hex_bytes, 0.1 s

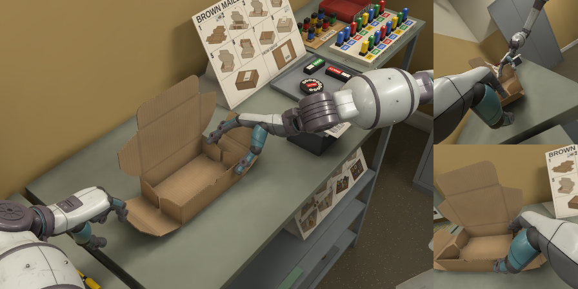R 32 887 920, -58 70 -42, -61 -2 79, 105, tips 27 12 155, 30 136 150, 4 140 149. L -228 841 656, 24 93 29, -59 37 -71, 27, tips 21 -25 153, 22 -90 155, 8 -54 93. Base. Camera 952, 0 68 74, 100 0 0

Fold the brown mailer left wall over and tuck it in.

804806802800800800206800800800800800800800800800800800800800800800C60800800800800800800800800800800800800
